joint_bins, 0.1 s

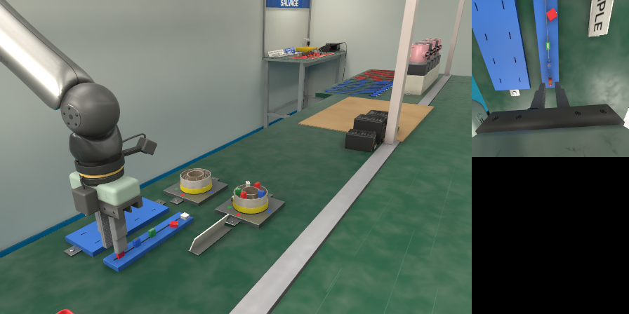R joints 37 25 -33 106 17 54 -80, 255 -436 44, 0 0 -100, 3 -100 0, 18. Torso joints 331. Base. Camera -23 -879 386, 76 53 -37, 57 -82 -1

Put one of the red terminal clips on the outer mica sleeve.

129 129 129 129 129 126 127 43 128 128 128 128
